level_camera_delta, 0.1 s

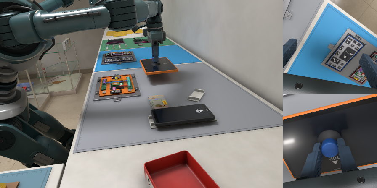R 49 240 893, 0 100 1, -13 -1 99, 27. L -215 101 1067, 0 100 0, -46 0 89, 110. Base. Camera 1179, -2 42 91, 100 6 0

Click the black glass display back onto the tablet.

R457498477500500501489 L500500500 B500500500
